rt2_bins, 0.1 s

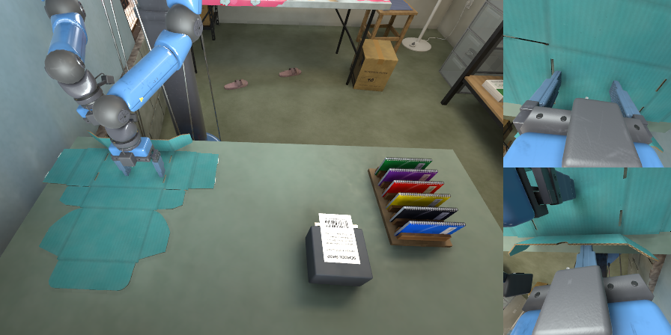R 374 -14 908, 0 20 -98, 12 -97 -20, 0. L 467 73 855, 1 0 -100, 4 -100 0, 94. Base. Camera 880 422 1455, -60 -4 -80, -8 100 1

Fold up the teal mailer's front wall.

0 122 113 121 121 122 126 251 128 128 128 128 128 128 0 128 128 128
